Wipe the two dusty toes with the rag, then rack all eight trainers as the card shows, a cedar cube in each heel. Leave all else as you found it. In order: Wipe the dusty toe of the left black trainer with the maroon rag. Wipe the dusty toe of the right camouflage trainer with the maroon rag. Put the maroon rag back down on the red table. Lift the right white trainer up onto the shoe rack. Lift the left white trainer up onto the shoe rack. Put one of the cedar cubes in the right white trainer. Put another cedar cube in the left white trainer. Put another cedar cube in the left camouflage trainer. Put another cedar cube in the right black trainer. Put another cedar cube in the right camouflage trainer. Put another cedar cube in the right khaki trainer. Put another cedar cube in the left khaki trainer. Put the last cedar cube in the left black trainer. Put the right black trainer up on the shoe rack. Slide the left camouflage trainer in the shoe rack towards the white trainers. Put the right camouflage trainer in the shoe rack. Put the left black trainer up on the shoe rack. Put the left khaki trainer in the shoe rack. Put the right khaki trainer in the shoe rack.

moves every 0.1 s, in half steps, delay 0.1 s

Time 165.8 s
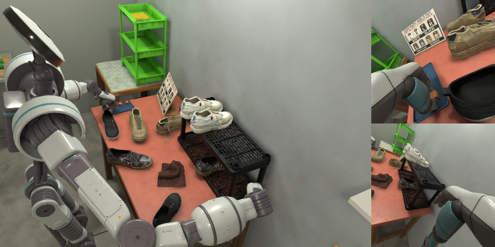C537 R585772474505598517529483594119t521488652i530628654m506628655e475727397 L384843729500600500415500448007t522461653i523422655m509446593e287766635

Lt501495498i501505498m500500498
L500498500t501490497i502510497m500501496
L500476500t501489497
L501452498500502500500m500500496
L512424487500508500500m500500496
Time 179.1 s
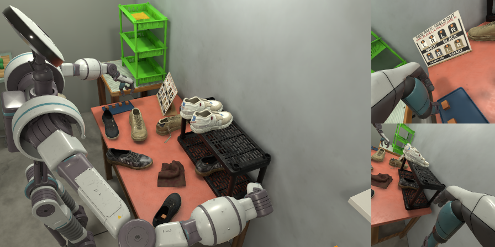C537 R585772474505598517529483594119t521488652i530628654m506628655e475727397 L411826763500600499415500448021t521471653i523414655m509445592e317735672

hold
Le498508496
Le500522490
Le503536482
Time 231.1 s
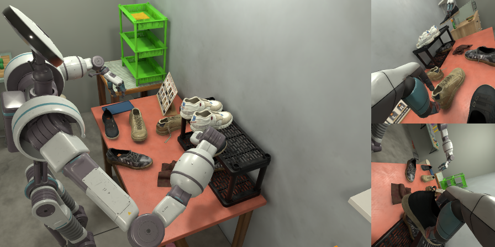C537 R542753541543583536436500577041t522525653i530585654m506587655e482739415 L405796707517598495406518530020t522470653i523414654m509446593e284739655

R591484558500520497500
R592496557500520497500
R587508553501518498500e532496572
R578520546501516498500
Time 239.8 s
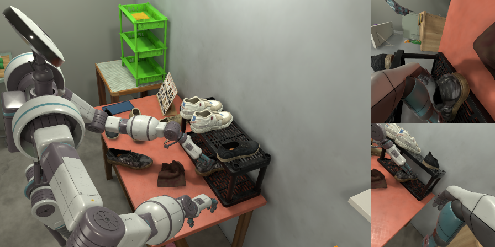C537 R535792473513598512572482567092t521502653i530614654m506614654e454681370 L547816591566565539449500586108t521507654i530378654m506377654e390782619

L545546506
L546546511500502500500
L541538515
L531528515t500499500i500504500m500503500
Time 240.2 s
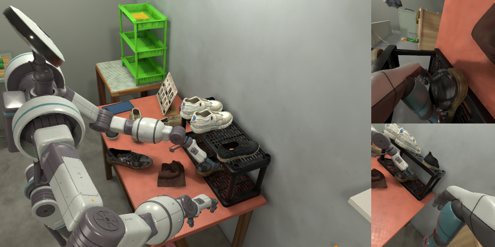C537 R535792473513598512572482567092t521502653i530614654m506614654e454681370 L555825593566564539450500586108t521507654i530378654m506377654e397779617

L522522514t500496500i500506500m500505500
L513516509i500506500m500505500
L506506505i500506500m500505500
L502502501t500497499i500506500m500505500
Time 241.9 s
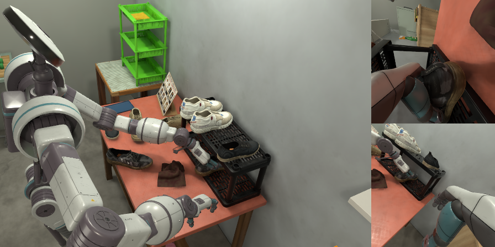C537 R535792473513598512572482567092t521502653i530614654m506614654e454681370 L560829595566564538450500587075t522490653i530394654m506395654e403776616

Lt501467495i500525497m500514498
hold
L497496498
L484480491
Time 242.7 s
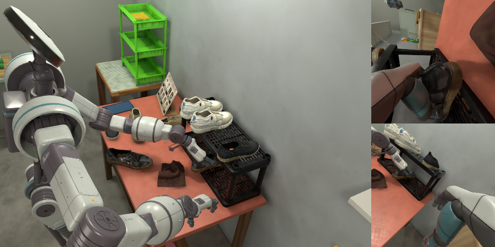C537 R535792473513598512572482567092t521502653i530614654m506614654e454681370 L551823594566564538450500587055t522480653i530403654m506404654e396779619

L405460550500502497500
L405466557500502497500
L407468564
L409472568501502498500
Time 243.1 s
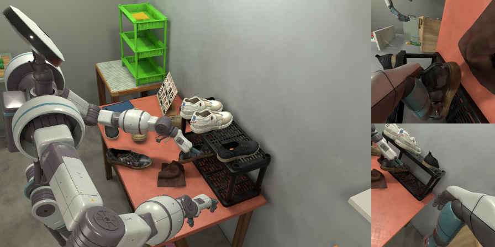C537 R535792473513598512572482567092t521502653i530614654m506614654e454681370 L534816602568563537451501587049t522477652i530407654m506408654e377780630

L413476573
L419486582500500497500t501469493i500522495m500512498e413466563
L430492590500500497500e422460560
L448504593
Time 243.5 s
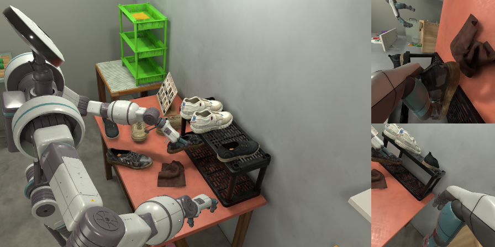C537 R535792473513598512572482567092t521502653i530614654m506614654e454681370 L516811617569562537452501588045t522474652i530409654m506410653e358774644

L468510585501502498500
L489516566
L504516542
L507510517
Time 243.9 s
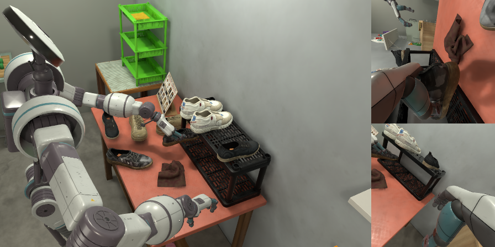C537 R535792473513598512572482567092t521502653i530614654m506614654e454681370 L509813635570561536453502588042t522474653i530410654m506411654e350765654

hold
hold
hold
hold
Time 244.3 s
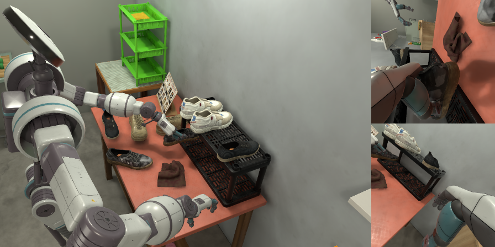C537 R535792473513598512572482567092t521502653i530614654m506614654e454681370 L510814636570562537453501588042t522473653i530410654m506411654e351764655

L521512505500500497500
L542526510500502497500
L563540519501506496500
L573540526502508494500e573496491
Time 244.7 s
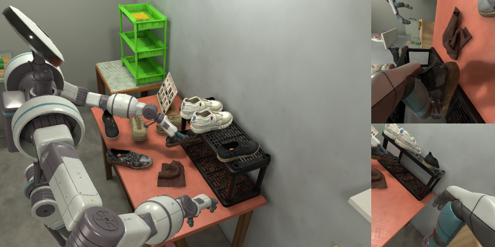C537 R534792473513598512572482567092t521502653i530614654m506614654e454681370 L515818637571561536453502588042t522473653i530410654m506411654e355765655

L567540526
L554534521
L537526517
L525522513t500478495i500515497m500508498
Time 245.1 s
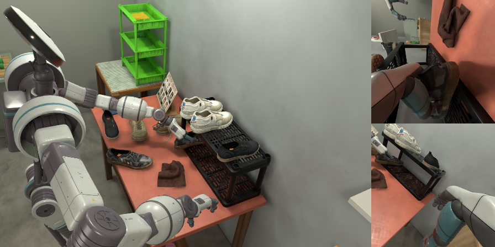C537 R535792473513598512572482567092t521502653i530614654m506614654e454681370 L527825642573559534456503590042t522473653i530410654m506411654e368765651

L513524507500500500500t500492499i500505499m500503499
L506518502t500501500i500499500m500499500
L502510501
Li500499500m500499500
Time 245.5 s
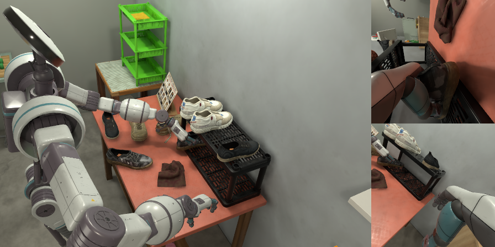C537 R535792473513598512572482567092t521502653i530614654m506614654e454681370 L531830644573559534456503590046t522476653i530409654m506410654e373767648

Lt500499500
Lt500501500i500498500m500498500
Lt500505500i500494500m500493500
Lt500509500i500489500m500489500
Lt500513500i500486500m500485499
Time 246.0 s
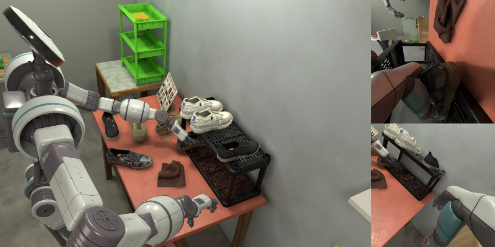C537 R535792473513598512572482567092t521502653i530614654m506614654e454681370 L531830644573559534456503590053t522479653i530405654m506406655e373767647

Lt500512500i500488500
Lt500510500i500490500m500491500
Lt500509500i500492500m500493500
Li500496500
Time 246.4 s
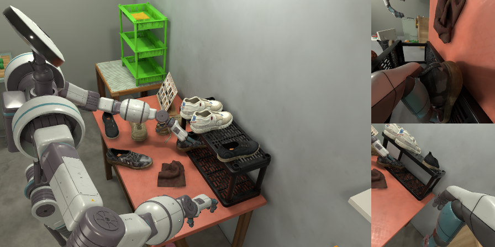C537 R535792473513598512572482567092t521502653i530614654m506614654e454681370 L531830644573559534456503590081t522492653i530390655m506391654e373767647

hold
R500496500 L500500500
R500476500
R500452500
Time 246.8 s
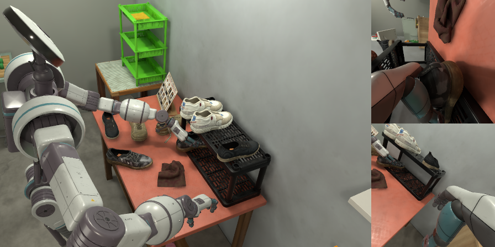C537 R535792473513598512572482567092t521502653i530614654m506614654e454681370 L531830644573559534456503590092t521498653i530386655m506386654e373767647

R500428500
R500414500
R500412500
R500420500
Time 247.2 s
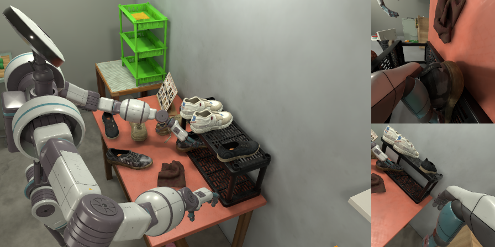C537 R535782473514598512572482567092t521502653i530614654m506614654e454667371 L531830644573559534456503590092t521498653i530386655m506386654e373767647

R500438500
R502454501
R500476500
hold
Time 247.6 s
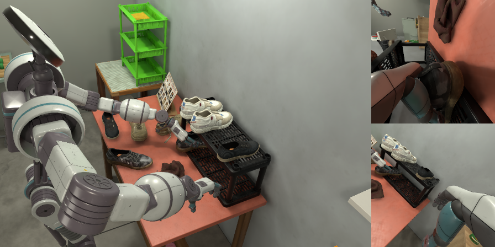C537 R535766473514598512572482567092t521502653i530614654m506614654e452652374 L531830644573559534456503590092t521498653i530386655m506386654e373767647

hold
hold
hold
R499500504e500508497
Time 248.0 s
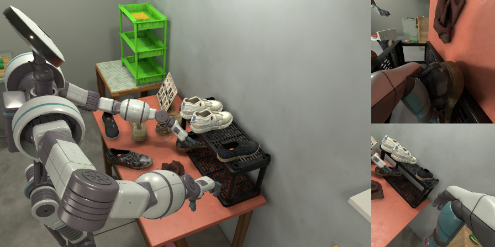C537 R534765473513598512572482567092t521502653i530614654m506614654e452651374 L531830644573559534456503590092t521498653i530386655m506386654e373767647

R500502510e504516498
R502504518500498500500e505522494
R501504526501498498500e508528496
R498506533501496498500e509536494
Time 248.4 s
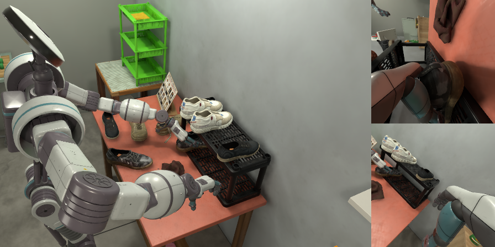C537 R535765475513598512572482567092t521502653i530614654m506614654e453653374 L531830644574559534456503590092t521498653i530386655m506386654e373767647

R497506538502496497500
R500500542502496497500
R498500543502496497500e509560491
R496502546504496498500
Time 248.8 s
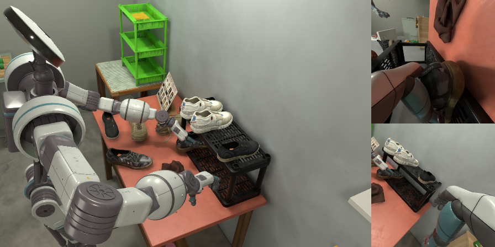C537 R534766481515598513570480569092t521502653i530614654m506614654e455661373 L531830644574559534456503590092t522498653i530386655m506386654e373767648

R496500546505496496500
R496500544
R495496541502498497500
R494492535502498497500e491588491
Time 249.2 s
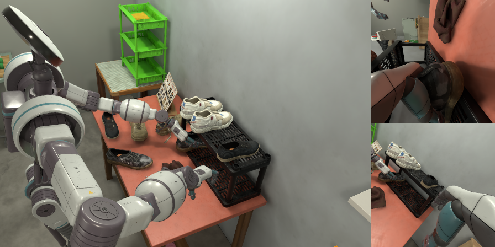C537 R534766491516597516568478570092t521502653i530614654m506614654e456676371 L531830644573559534456503590092t522498653i530386655m506386654e373767647

R494492528504498498500e487588493
R496492519e484590495
R495488511e475594494
R491492499e466596495
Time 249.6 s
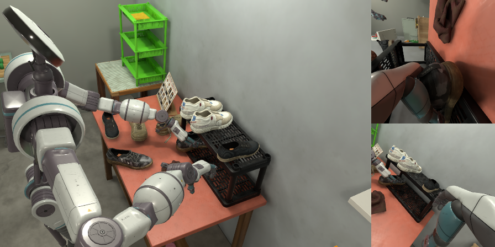C537 R533764497517597518567475571092t521502653i530614654m506614654e454695370 L531830644573559534456503590092t522498653i530386655m506386654e373767647

R491492491501502498500e459594495
R491488481501502498500e454588496
R488496472499502502500e450588498
R489494465499504502500e447582501
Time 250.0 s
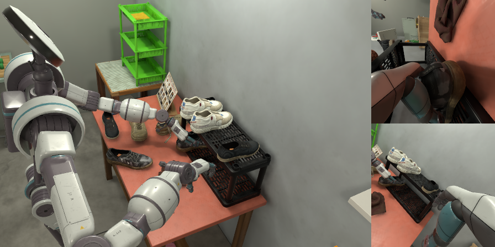C537 R531762497518597518567475570092t521502653i530614654m506614654e446713369 L531829644574559534456503590092t522498653i530386655m506386654e373767647

R488494459499504502500e444574502
R485500452498504503500e442568502
R483500448498502503500e440564504
R481498447498502503500e442556505
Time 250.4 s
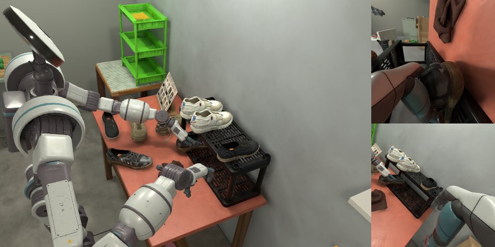C537 R528761487516597517569477568092t521502653i530614654m506614654e434730369 L531830644573559534456503590092t522498653i530386655m506386654e373767647

R480506446495502504500e445548505
R480504449496504502500e448542507
R482504450496504502500e449534502
R481506454496502505500e456532506
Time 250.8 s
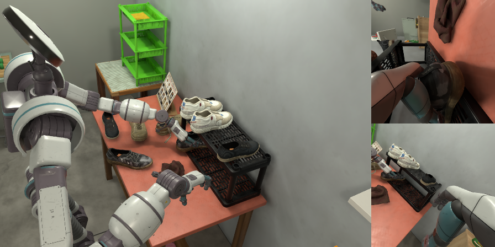C537 R524761476515598515571479568092t521502653i530614654m506614654e422740370 L531830644574559534456503590092t522498653i530386655m506386654e373767647

R482504460e462524505
R486502465498502503500e468520504
R488506472e474512501
R491502481e483508503
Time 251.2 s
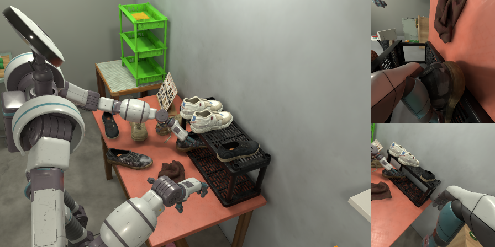C537 R520763468513598513572481567092t521502653i530614654m506614654e413746371 L531830644573559534456503590092t522498653i530386655m506386654e373767648

R494500488497500500500e490504500
hold
hold
hold
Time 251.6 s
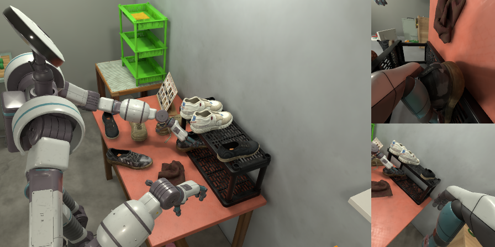C537 R519763465513598512572483567092t521502653i530614654m506614654e410748372 L531830644573559534456503590092t522498653i530386655m506386654e373768648

hold
R482508522498498499500 L483488493
R464516546497496498500t500496500i500504500m500504500 L464472481
R449524574495494496500t500493500i500507500m500507500 L442454475
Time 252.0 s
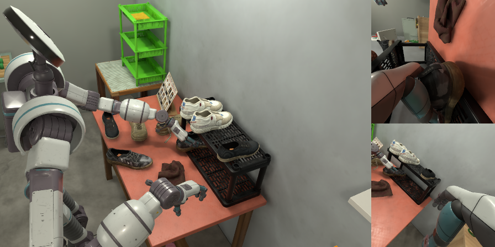C537 R518763466513599511572483567092t521502653i530614654m506614654e410748372 L530829643573559534456503590092t522498653i530386655m506386654e372767648

R447526590492492497500t500493500i500507500m500507500 L428444470
R454528598491492496500 L423442474496492505500e417502512
R465526596492492494500 L424448482490482510500e419524489
R473528599492492494500 L422454495487474515500e422530481
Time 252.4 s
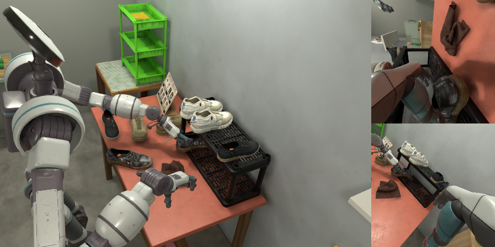C537 R508769483515599507568485571107t521494653i530622654m506621654e415749373 L516819638572560535455503589092t522498653i530386655m506386654e357764655

R474528607492490494500 L416458513485470517500e426522486
R476524611492488494500e589524552 L417462526484470515500e431512490
R478522610492488494500e579540565 L425470532482470514500
R475522606492490494500 L431476534482472514500
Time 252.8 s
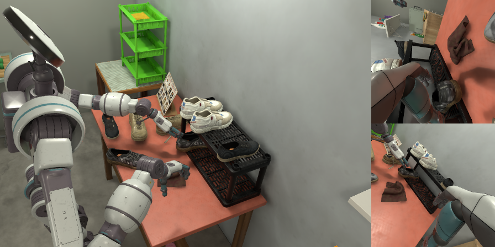C537 R503774503519598502563486576107t521494653i530622655m506622654e431753382 L499810639558571541438505578092t522498653i530386655m506386654e342769651

R467522610492490494500 L431480537482470514500
R458520610491488491500 L431478541481468513500
R446520609491486491500 L429482540479468512500
R435520604491486491500 L430482543479468509500
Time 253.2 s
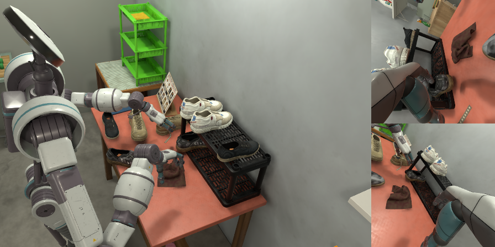C537 R499778522523597497558488581107t521494653i530622655m506622654e443767401 L486807646544580542424507565092t522498653i530386655m506386654e331769651

R427520598491488491500 L432482542477468508500
R422522591490488490500 L432484542477468508500
R419524587490488490500 L434484544478470506500
R416526585493488490500 L433486545476470505500e445486497
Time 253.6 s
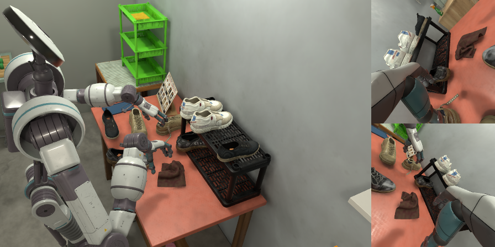C537 R484783545531595492549491587107t521494653i530622655m506622654e445780423 L470803655527589535410511542092t522498653i530386655m506386654e320766652

R413528583493486490500 L430484546476468502500
R411530579493486490500 L427484546476468502500
R410528576491488489500 L426482548477468501500
R410532576493488490500 L423482548477470498500
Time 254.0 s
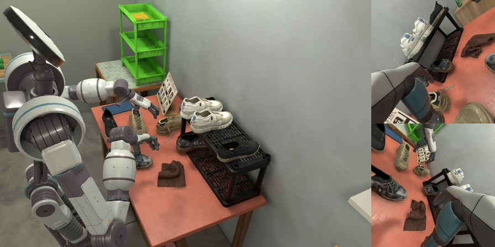C537 R469788560538592490542493591107t521494653i530622655m506622654e441790442 L457801663519595526403514521092t522498653i530386655m506386654e308762651

R410534576493488490500 L418484549477470498500
R409536575493488490500e467524577 L416482551478470496500e428478477
R409538575493490490500e468520575 L416480548478470496500e431486470
R413540573494490491500 L422482543482474497500
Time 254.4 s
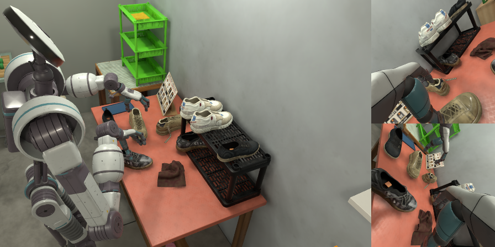C537 R449795577547588488533496594107t521494653i530622655m506622654e433797458 L439796674516598512402517495092t522498653i530386655m506386654e293757648

R413544573494488491500e474512570 L438484531488482496500
R416546572494488491500e482508569 L459490520492488497500
R420550573494490491500e476506567 L481496509
R425554569496490492500e467506560
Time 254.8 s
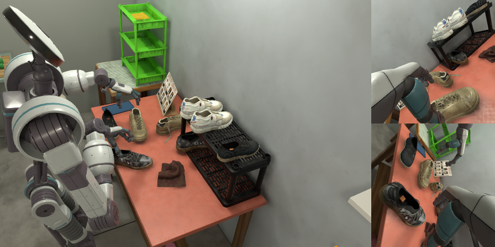C537 R431804592554583487526498597107t521494653i530622655m506622654e428799473 L426793680518598504404518479092t522498653i530386655m506386654e282755643

R433562565497490493500e465506549
R451562554499492494500e473506534
R477554535500494497500e488502516
R498542516500496497500e500500503
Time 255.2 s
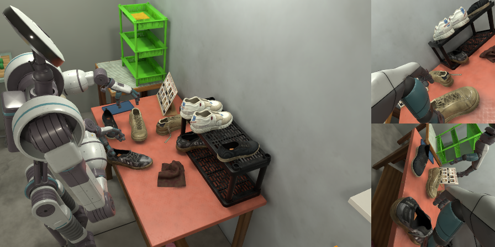C537 R418816606560579488520500598107t521494653i530622655m506622654e421801484 L425793681517598504404518478092t522498653i530386655m506386654e282755642

R505522504e504498495
R503508500
hold
hold
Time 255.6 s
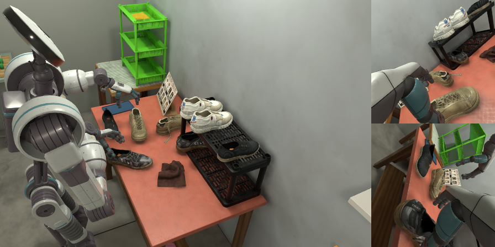C537 R418821608561578489518500598107t521494653i530622655m506622654e421800485 L425793681518598504404518478092t522498653i530386655m506386654e282755642

hold
R517522497
R534544495
R543556492
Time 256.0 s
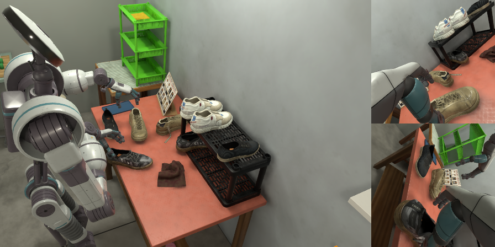C537 R418821608561579489518500598107t521494653i530622655m506622654e421800484 L425793681517598504404518478092t522498653i530386655m506386654e282755642

R542550493t500502500i500498500m500498500
R534542495t500506500i500495500m500495500e521496481
R524530495i500495500m500495500
R512518497t500505500i500495500m500495500
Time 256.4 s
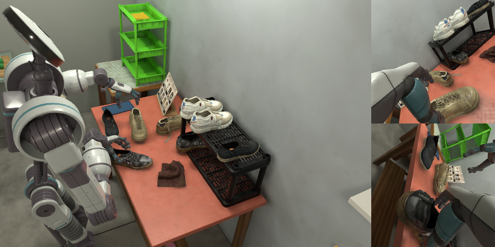C537 R426832607561579489518500598105t521495653i530621655m506621654e425800479 L425793681517598504404518478092t522498653i530386655m506386654e282755642

Rt500505500i500495500m500495500
Rt500505500i500495500m500495500
Rt500505500i500495500m500495500
Rt500505500i500495500m500495500
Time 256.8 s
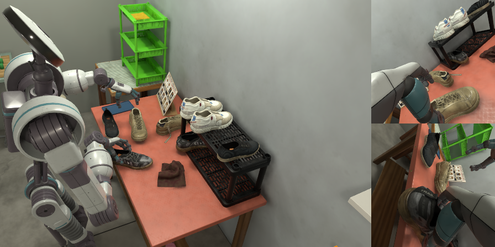C537 R429835606561579489518500598090t521503653i530613655m506614654e426800478 L425793681517598504404518478092t522498653i530386655m506386654e282755642

Rt500505500i500495500m500495500
Rt500505500i500495500m500495500
Rt500506500i500499500m500495500
Rt500501500m500495500
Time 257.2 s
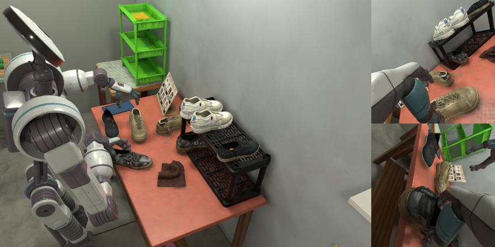C537 R429835606561579489518500598084t521505653i530609654m506611654e426800478 L425793681517598504404518478092t522498653i530386655m506386654e282755642

Ri500499500m500499500
Rt500510501i500494501m500497500
Rt501522500i500486500m500493499
Rt502534498i500479499m500489499
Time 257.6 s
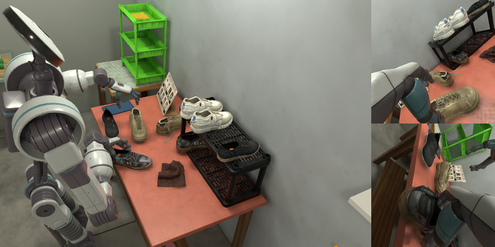C537 R429835606561579489518500598084t521504653i530608655m506610655e426800478 L425793681517598504404518478092t522498653i530386655m506386654e282755642

Rt502536496i500477498m500488499
Rt501535496m500488499
R500496500t501535496i500477498
R500478500t501535495i500477497m500488498
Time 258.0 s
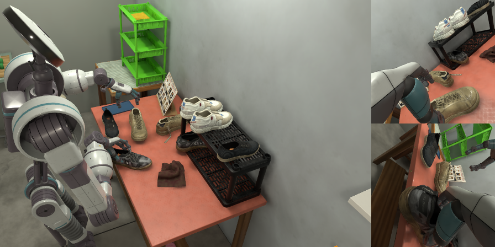C537 R429835606561579489518500598077t522509653i530606655m506608654e426800478 L425793681517598504404518478092t522498653i530386655m506386654e282755642

R503458500i500477497m500487498
R520436500t502535495i499477497
R543428499t502535495i499476497m501487499e536488509
R574434497t502535494i499476497e553482501
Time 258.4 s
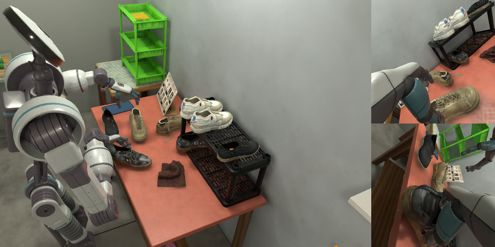C537 R430828606561579489518500598072t522512653i531604655m505605654e427799479 L425793681518598504404518478092t522498653i530386655m506386654e282755642

R595450495t502535494i499476497m501487498e559478493
R606464493t502536494i499476497m500487498e561476487
R605470495i499476496m500486498e561474485
R607476496500498500500t502535494i499476496e561472480
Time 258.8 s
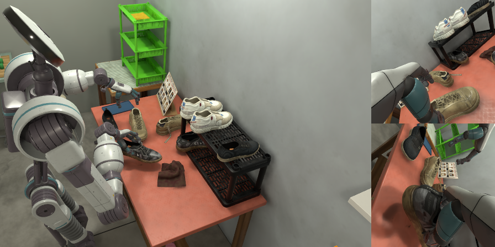C537 R445818605561579489518500598069t522514653i531602655m506604654e439795478 L425793681518598504404518478092t522498653i530386655m506386654e282755642

R608478494500496500500t502536493i499476496e564468477
R609482493500486500500m501487498
R610484491500476500500t502536493i499476496
R610486491500468500500t502536493m501487498 L500500500
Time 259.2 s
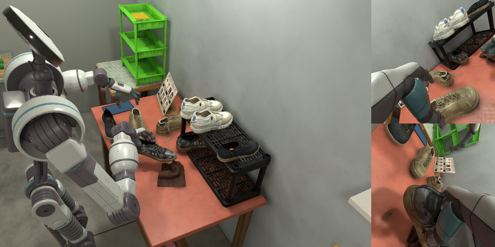C537 R469812604561579491514500599065t522515653i531599654m505602654e452789473 L425793681518598504404518478092t522498653i530386655m506386654e282755642

R612488492502466501500i499476496m500486498
R612492492502464501500t502536493e590424444
R611496494500462500500i499476496e591416450
R612498495500462500500t502536493m501487498
